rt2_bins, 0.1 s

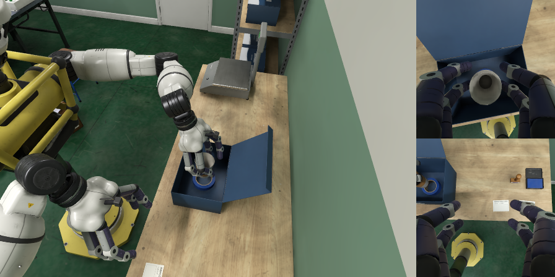R 646 -298 270, 45 3 -89, 6 -100 0, 132, tips 29 -79 234, 29 79 235, -29 79 235, -29 -79 235. L 834 61 180, 41 -7 -91, -18 -98 -1, 72, tips 29 49 234, 29 -49 234, -29 -49 234, -29 49 234. Camera 916 -504 1061, -10 62 -78, 98 21 4

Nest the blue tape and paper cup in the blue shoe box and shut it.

0 128 128 128 128 128 128 88 128 128 128 128 128 128 128 128 128 128 128 128 128 128 116 128 128 128 163 128 128 128 128 128 128 128 128 128 128 128 128
